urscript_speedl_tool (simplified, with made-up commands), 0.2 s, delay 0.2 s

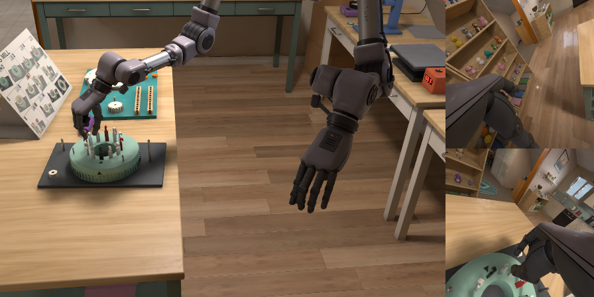R -393 791 1277, -1 100 -8, -79 -6 -61, 7, tips 15 31 124, 22 62 126, 5 43 74, -11 40 66, -27 38 59. L 206 620 802, 0 100 0, 62 0 78, 96, tips 15 12 123, 26 -105 124, 5 -106 125, -16 -106 122, -40 -102 103. Base. Camera 947, 2 55 84, 100 -3 0

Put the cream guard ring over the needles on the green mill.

right: speedl(in_tool([-0.001, 0.000, -0.002, 0.00, 0.00, 0.00]), a=5)
right: rq_move(235)
right: set_thumb([0.000, 0.000, 0.000])
right: set_index([0.000, 0.000, 0.000])
right: set_middle([0.000, 0.000, 0.000])
right: set_ring([0.000, 0.000, 0.000])
right: set_little([0.000, 0.000, 0.000])
left: speedl(in_tool([0.000, 0.000, 0.000, 0.00, 0.00, 0.00]), a=5)
left: rq_move(0)
left: set_thumb([0.000, 0.000, 0.000])
left: set_index([0.000, 0.000, 0.000])
left: set_middle([0.000, 0.000, 0.000])
left: set_ring([0.000, 0.000, 0.000])
left: set_little([0.000, 0.000, 0.000])
set_base([-0.005, -0.024, -0.14])
